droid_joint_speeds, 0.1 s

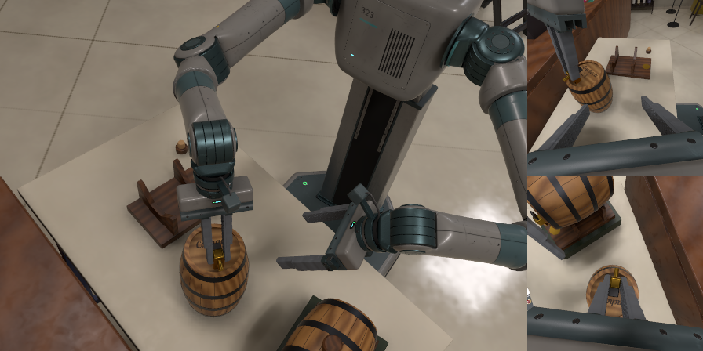R joints 84 6 -62 61 -110 94 -1, 780 22 232, 17 21 -96, 78 -63 0, 21. L joints 71 45 -60 99 -78 69 -33, 653 124 233, 11 -70 -71, -99 -16 0, 112. Torso joints 750. Base. Camera 1167 328 1101, -54 -32 -78, -59 80 8

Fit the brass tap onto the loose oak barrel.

[0.00, 0.03, 0.01, -0.04, 0.29, 0.06, -1.12, 1.00, 0.00, 0.00, 0.00, 0.01, 0.00, 0.00, 0.00, 0.13, 0.001, 0.000, 0.000, 0.00]
